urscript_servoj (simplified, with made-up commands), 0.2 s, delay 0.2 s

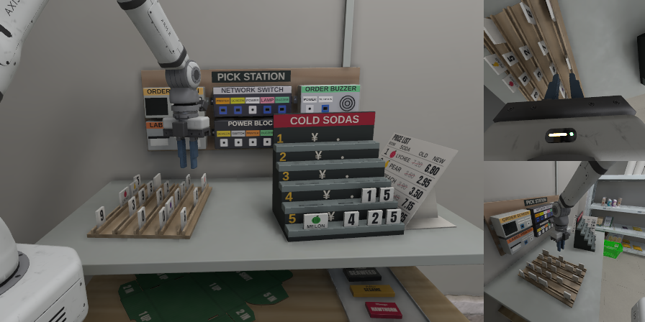R joints 16 31 105 0 45 -6, 563 -143 129, 0 -1 -100, -16 -99 1, 19. Torso joints 494. Camera -226 -404 337, 96 15 -24, 15 -99 -1
servoj([0.2756, 0.5348, 1.8278, -0.0084, 0.7789, -0.1134])
rq_move(210)
set_torso([0.494])

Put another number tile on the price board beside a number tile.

servoj([0.1872, 0.6827, 1.6954, -0.0025, 0.7640, -0.2555])
